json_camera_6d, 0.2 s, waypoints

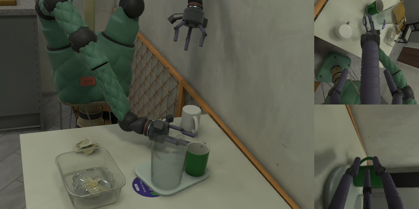R 118 134 1476, 93 28 -24, 27 -96 -9, 32. L 118 -229 1589, -21 97 -16, 3 -15 -99, 102. Camera 867, 8 -88 -47
{"right": {"position": [0.118, 0.134, 1.476], "rotation": [0.252, -0.015, 0.968, 0.270, -0.959, -0.085], "gripper": 0.032}, "left": {"position": [0.118, -0.229, 1.589], "rotation": [0.978, 0.210, -0.003, 0.030, -0.155, -0.987], "gripper": 0.102}}

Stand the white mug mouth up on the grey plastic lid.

{"right": {"position": [0.101, 0.116, 1.493], "rotation": [0.233, -0.589, 0.774, 0.143, -0.766, -0.626], "gripper": 0.032}, "left": {"position": [0.118, -0.229, 1.589], "rotation": [0.978, 0.209, -0.003, 0.030, -0.154, -0.988], "gripper": 0.102}}
